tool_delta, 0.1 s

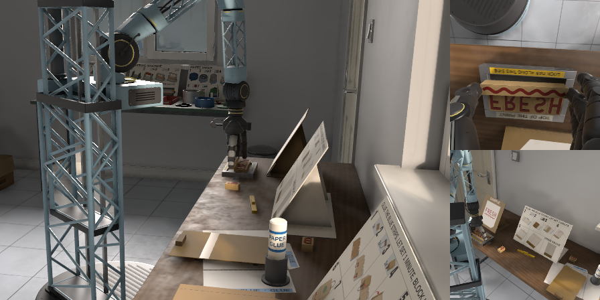R 50 527 2050, 0 100 -4, 16 4 99, 144, tips 0 -86 176, 30 95 176, 0 82 179, -30 95 177. Base. Camera 581, 1 23 97, 100 -2 0

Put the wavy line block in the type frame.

R497500502500500500485t500516504i500501500m500475504r500500500
